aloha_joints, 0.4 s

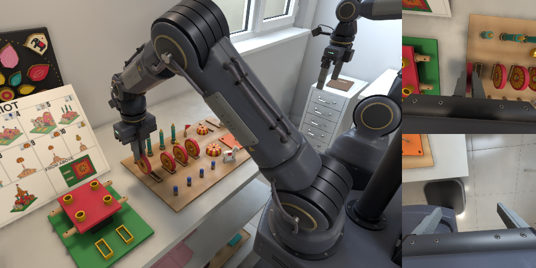R joints -5 -20 -10 121 -24 78 0, 251 -320 263, 0 0 -100, 0 -100 0, 110. L joints 5 37 -1 86 -23 57 8, 525 277 108, 0 0 -100, 1 -100 0, 9. Torso joints 485. Base. Camera -23 580 600, 57 -59 -57, -71 -71 3
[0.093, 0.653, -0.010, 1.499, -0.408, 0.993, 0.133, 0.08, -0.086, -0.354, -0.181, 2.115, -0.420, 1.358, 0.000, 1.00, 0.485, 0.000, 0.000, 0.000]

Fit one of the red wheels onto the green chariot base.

[0.241, 0.724, -0.013, 1.314, -0.381, 1.048, -0.059, 0.00, -0.086, -0.354, -0.181, 2.115, -0.420, 1.358, 0.000, 1.00, 0.485, 0.000, 0.000, 0.000]
